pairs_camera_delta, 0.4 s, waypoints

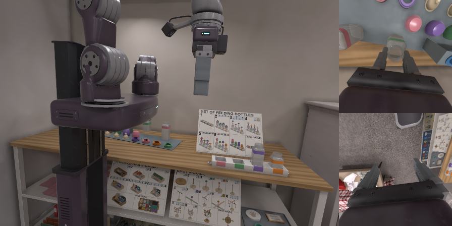R 73 -56 421, -5 98 17, 18 -16 97, 94. L -178 44 1458, -5 98 18, -92 -12 37, 43. Base. Camera 455, 5 -98 -17

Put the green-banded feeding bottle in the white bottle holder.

R: position x=-1 y=+0 z=+0 rotation rx=+0.1 ry=+0.0 rz=+0.0 | L: position x=+46 y=-68 z=-49 rotation rx=-0.4 ry=-0.6 rz=+0.0 grip=-10 | base forward=+0 left=-1 turn_left=+0.0
